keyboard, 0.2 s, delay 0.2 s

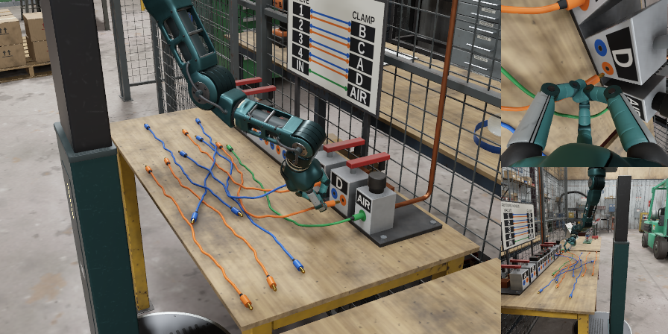R 166 725 1283, 46 84 28, 81 -27 -52, 4, tips 0 -6 151, -10 -6 133, -11 7 152. Base. Camera 1605, -1 44 90, 100 2 0

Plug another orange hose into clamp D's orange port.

> d7 w2 x1
